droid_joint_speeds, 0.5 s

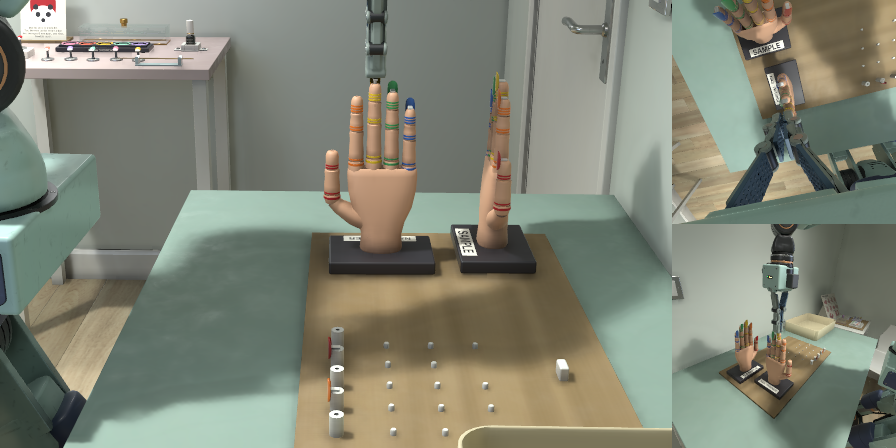R joints -26 25 21 89 -9 68 44, 418 335 282, 0 0 -100, 7 -100 0, 2. Torso joints 354. Base. Camera 456 -952 546, -6 93 -35, 100 7 0

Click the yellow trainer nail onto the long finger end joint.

[0.00, 0.02, 0.00, 0.02, -0.01, -0.04, 0.01, 1.00, 0.000, 0.000, 0.000, 0.000]
